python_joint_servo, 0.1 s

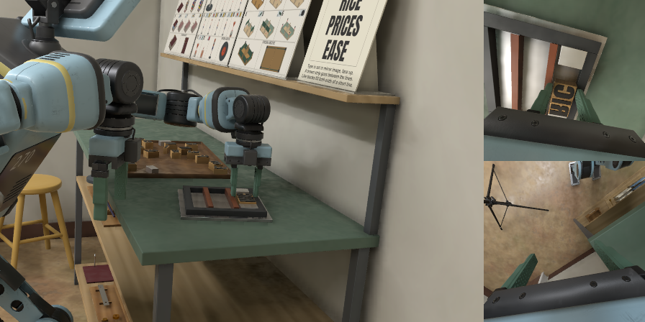R joints 141 71 -91 131 -75 98 -119, 380 -305 118, 0 0 -100, 0 100 0, 110. L joints 116 22 -76 78 81 -100 -25, 600 123 39, 0 0 -100, 98 19 0, 45. Torso joints 319. Base. Camera 625 -1198 410, -3 98 -22, 100 5 8
right.servo_j([2.463, 1.237, -1.591, 2.288, -1.305, 1.712, -2.072])
right.gripper.move(0.110)
left.servo_j([2.018, 0.386, -1.320, 1.356, 1.407, -1.743, -0.439])
left.gripper.move(0.045)
torso.move(0.319)
base.move(0.000, 0.000, 0.000)

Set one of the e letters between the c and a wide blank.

left.servo_j([2.036, 0.398, -1.305, 1.367, 1.421, -1.767, -0.439])
left.gripper.move(0.052)
